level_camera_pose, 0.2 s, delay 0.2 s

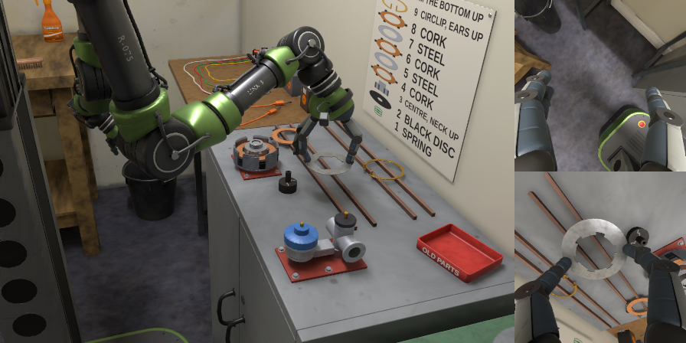R 158 500 938, 0 100 0, -97 0 22, 86, tips 0 -50 146, 12 39 149, -12 66 147. L -383 762 1396, 22 88 42, 83 5 -56, 126, tips 0 75 145, 12 -74 147, -12 -74 147. Base. Camera 1500, 1 50 86, 100 -2 0
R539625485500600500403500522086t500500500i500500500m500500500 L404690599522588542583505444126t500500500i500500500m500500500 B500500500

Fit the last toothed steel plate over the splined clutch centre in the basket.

R518624503499600500405499530071t500506500i500491499
